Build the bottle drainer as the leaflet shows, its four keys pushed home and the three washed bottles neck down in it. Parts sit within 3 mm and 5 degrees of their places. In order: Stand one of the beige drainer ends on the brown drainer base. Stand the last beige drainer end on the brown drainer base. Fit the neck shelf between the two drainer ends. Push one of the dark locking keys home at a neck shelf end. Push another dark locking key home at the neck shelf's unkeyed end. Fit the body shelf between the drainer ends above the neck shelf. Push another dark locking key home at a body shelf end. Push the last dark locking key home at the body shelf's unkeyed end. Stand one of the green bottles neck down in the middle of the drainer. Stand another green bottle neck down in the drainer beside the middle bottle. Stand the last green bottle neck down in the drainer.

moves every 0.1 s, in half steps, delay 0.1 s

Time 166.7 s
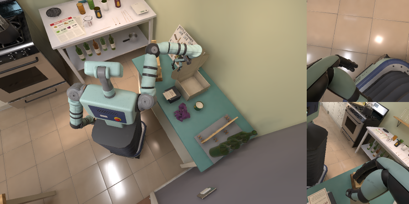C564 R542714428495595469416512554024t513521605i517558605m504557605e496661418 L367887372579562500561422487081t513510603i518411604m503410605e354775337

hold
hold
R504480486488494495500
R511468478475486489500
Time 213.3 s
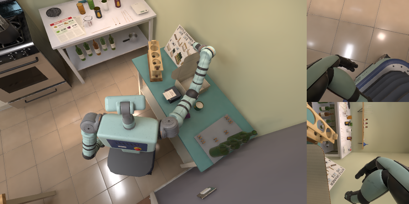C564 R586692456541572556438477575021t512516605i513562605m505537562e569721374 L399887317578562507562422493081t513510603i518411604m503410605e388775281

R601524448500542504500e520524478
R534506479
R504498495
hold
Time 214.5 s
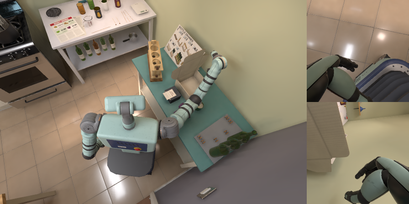C564 R613698445552575540468474591021t512516605i513562605m505537562e575726368 L399887317578562507562422493081t513510603i518411604m503410605e388775282

hold
R504494495502504499500
R527484483506510499500e502500499
R564470462512522498500e503496498
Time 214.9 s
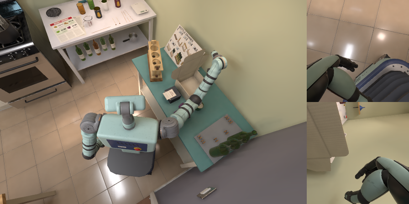C564 R616697443554574540471472591021t512516605i513562605m505537562e575726368 L399887318578562507562422493081t513510603i518411604m503410605e388775281

R604458432519538496500e507494496
R638454395521554497500e509492492
R662462356521568497500e513490490
R673482318519578501500e515490489
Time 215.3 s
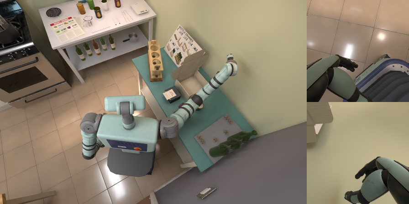C564 R646689421568568528506458590021t512516605i513562605m505537562e577724367 L399887318578562507562422493081t513510603i518411604m503410605e388775282

R665514286512584505500e515492489
R644550266503586510500e512496489
R610580262495582516500e509498488
R571602275488574520500e509498491
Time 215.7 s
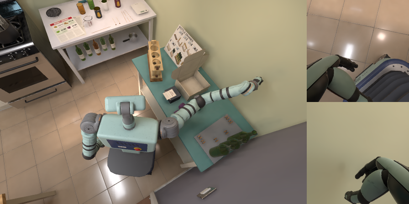C564 R678700371567573489559456568021t512516605i513562605m505537562e581722364 L399887317578562507562422493081t513510603i518411604m503410605e388775281

R535610301482564526500e507498492
R509606339481552527500e506500494
R494588379483538523500e504500495
R488562422486524519500e503500496
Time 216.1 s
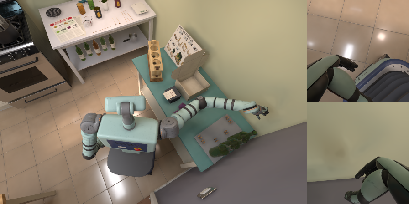C564 R683724334543580459587476544021t512516605i513562605m505537562e582722362 L399887317578562507562422493081t513510603i518411604m503410605e388775281

R490532457491514512500e502496499
hold
R496498497
hold
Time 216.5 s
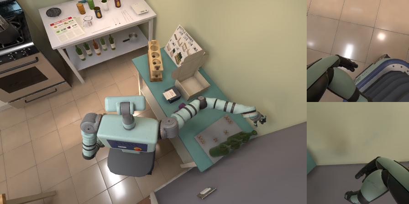C564 R681728328536581453590483539021t512516605i513562605m505537562e582721362 L399887317578562507562422493081t513510603i518411604m503410605e388775281

hold
R503520501498502501500
R506546503497504504500
R511568508497504504500
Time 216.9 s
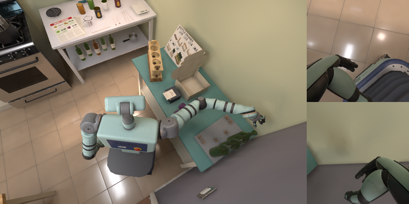C564 R682734328534581452591485538021t512516605i513562605m505537562e582724361 L399887317578562507562422493081t513510603i518411604m503410605e388775281

R515584510497504504500
R515592510497504504500
R514592508
R514592508498500501500
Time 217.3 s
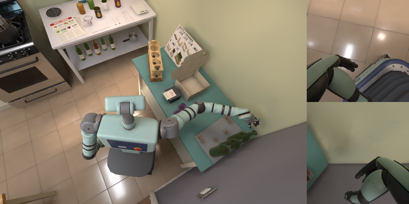C564 R686755331530581449593488536021t512516605i513562605m505537562e582735357 L399887317578562507562422493081t513510603i518411604m503410605e388775281

R514592508
R514592508501498497500
R514590508503496496500
R513584507504494495500
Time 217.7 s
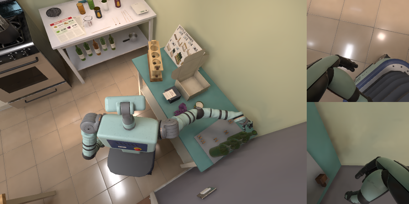C564 R690776333531580449592487537021t512516605i513562605m505537562e582745349 L399887317578562507562422493081t513510603i518411604m503410605e388775281

R510574506504496495500
R507554505504496495500
R505534504504496495500
R502516503
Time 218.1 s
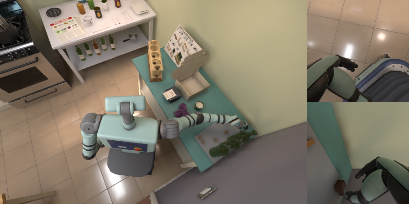C564 R692790334535581453591483539021t512516605i513562605m505537562e583750343 L399887317578562507562422493081t513510603i518411604m503410605e388775281

hold
hold
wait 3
R498494501
hold
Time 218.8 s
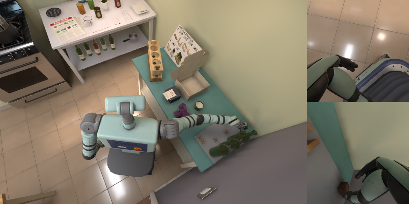C564 R692791334536581453590483539021t512516605i513562605m505537562e584750342 L399887317578562507562422493081t513510603i518411604m503410605e388775281

hold
hold
R502510492
R508522486
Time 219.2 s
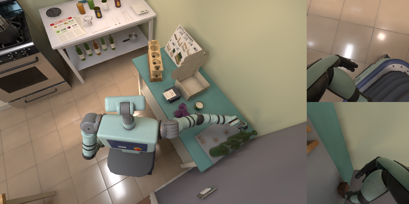C564 R692792334536581453590483539021t512516605i513562605m505537562e584750341 L399887317578562507562422493081t513510603i518411604m503410605e388775281

R509522483
R507516487
R506512490
R504510491
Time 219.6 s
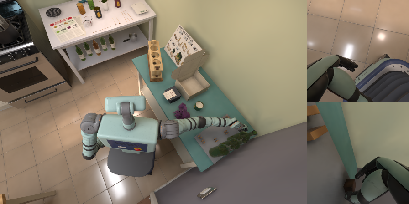C564 R695797331536581453590483539021t512516605i513562605m505537562e587749335 L399887317578562507562422493081t513510603i518411604m503410605e388775281

hold
R499498498
hold
Rt501505500i500496500
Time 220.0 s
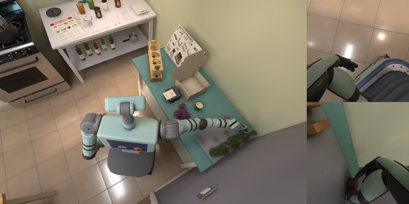C564 R695798331536581453590483539021t512516605i513562605m505537562e588748333 L399887317578562507562422493081t513510603i518411604m503410605e388775281

hold
Ri500496500
Rt500505500i500496500
Rt500505500i500496500
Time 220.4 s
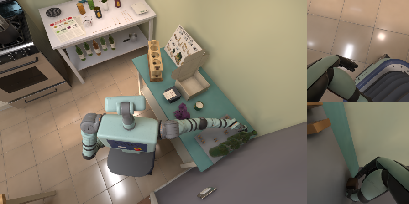C564 R695798330536581453590483539014t513521605i513558605m505537562e588748333 L399887317578562507562422493081t513510603i518411604m503410605e388775281

Ri500496500
Rt500504500i500496500
Rt500502499i500498499
Rt501506498i501494498m500500498
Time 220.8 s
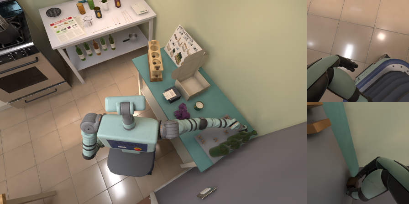C564 R695798330536581453590483539010t513524605i513556605m505537562e588748333 L399887317578562507562422493081t513510603i518411604m503410605e388775281

Rt501508498i501493498m500500497
R497490499
R497476499m500500497
R498464501t500507498i501493498m500500497
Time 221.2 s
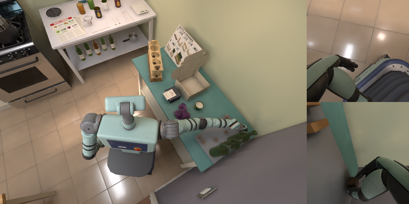C564 R695796330536581453590483539009t513525604i513555605m505537559e588749335 L399887317578562507562422493081t513510603i518411604m503410605e388775281

R498454501
R497452499e494490526
R497456499m500500497e497488523
R497470499e498492513
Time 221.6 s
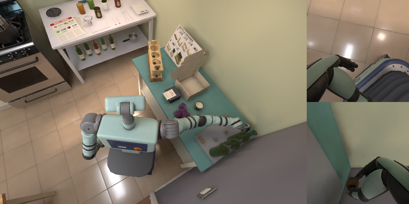C564 R695787331536581453590483539009t513524604i513555605m505537557e586747340 L399887317578562507562422493081t513510603i518411604m503410605e388775281

Re500496504
R499494498m500500498
hold
hold
R494476517503502505500m500501499
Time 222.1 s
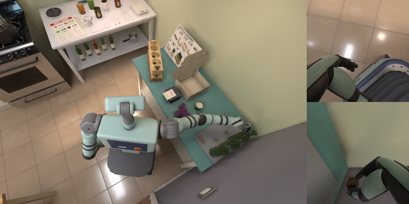C564 R695785331536581453590483539009t513524604i513555605m506537554e586746340 L399887317578562507562422493081t513510603i518411604m503410605e388775282

R487454537506506515500
R479438553507510521500
R472428561506512524500
R467422560506514522500
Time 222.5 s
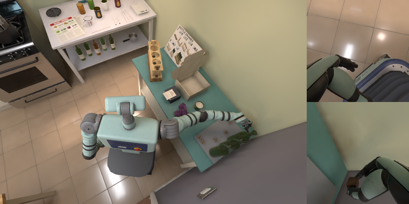C564 R692775340523586455594492534009t513524604i513555605m506538553e588735349 L399887317578562507562422493081t513510603i518411604m503410605e388775282

R462420558503516521500
R455420555502516520500
R451422552501518518500
R448424550499520514500
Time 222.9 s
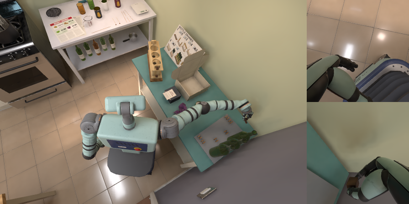C564 R682759353504589456597506522009t513524604i513555605m506538553e586721357 L399887317578562507562422493081t513510603i518411604m503410605e388775282

R443424546497520511500
R437426542496520509500
R431428541495520507500
R428428536493522504500
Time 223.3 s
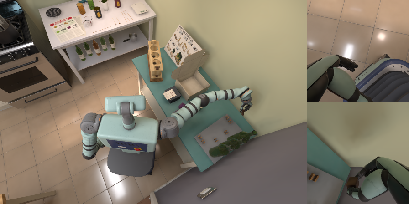C564 R669743363490588454599514507009t513524604i513555605m506538553e579711367 L399887317578562507562422493081t513510603i518411604m503410605e388775282

R426430532494522501500
R423432530493522499500e447466544
R421432526492520498500
R418434525493520495500
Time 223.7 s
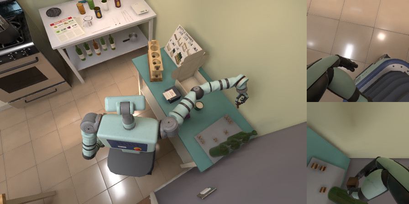C564 R653728370483586452599514490009t513524604i513555605m506538553e567704377 L399887318578562507562422493081t513510603i518411604m503410605e388775281

R417436524492520493500
R415438520491520491500
R413440517492520491500
R412440515491520489500
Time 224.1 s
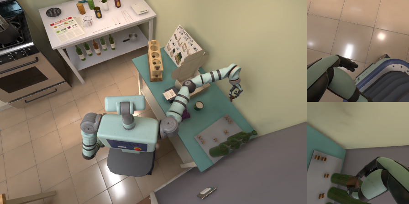C564 R635714375482585451597506475009t513524604i513555605m506538553e553701384 L399887317578562507562422493081t513510603i518411604m503410605e388775281

R411442513493518488500
R410444511493518488500
R409444510492518486500
R414450507494516485500
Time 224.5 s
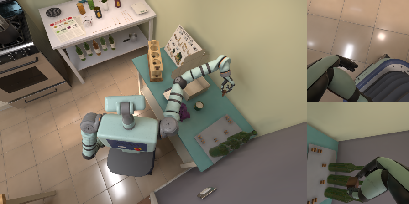C564 R615702378483585449592495461009t513524604i513555605m506538553e538700388 L399887317578562507562422493081t513510603i518411604m503410605e388775281

R422456505495514487500e439492506
R440466504497512490500
R460476502498508492500
R481488499
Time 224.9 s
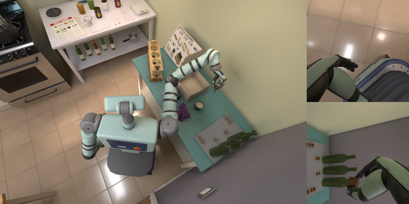C564 R600693379487585449587485453009t513524604i513555605m506538553e528699389 L399887318578562507562422493081t513510603i518411604m503410605e388775282

hold
hold
hold
hold
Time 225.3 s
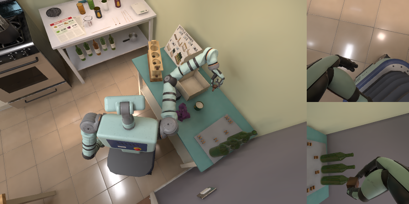C564 R598692379488585449587484453009t513524604i513555605m506538553e527699389 L399887318578562507562422493081t513510603i518411604m503410605e388775282

R500500496
hold
hold
hold
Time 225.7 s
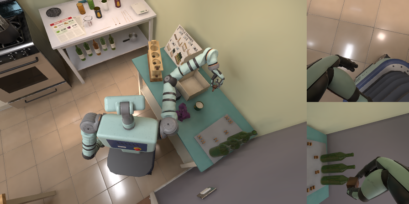C564 R598693379487585448587484453009t513524604i513555605m506538553e527699389 L399887317578562507562422493081t513510603i518411604m503410605e388775282

B502500502
B509502508
B518504516
B527505524
